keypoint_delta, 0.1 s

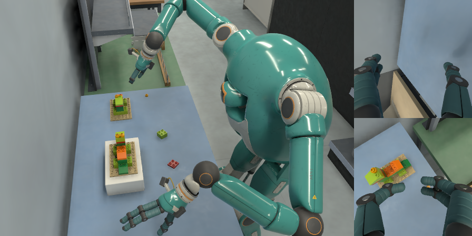R -194 775 1250, -44 88 19, 35 -2 94, 28, tips 0 -23 129, 12 22 130, -12 22 131. L -91 801 509, -71 65 -25, 58 76 30, 126, tips 0 75 145, 12 -74 147, -12 -74 147. Base. Camera 907, 0 63 78, 100 0 0

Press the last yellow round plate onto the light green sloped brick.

R505501526522512502553519494t500500500i500500500m500500500 L500500500 B500500500
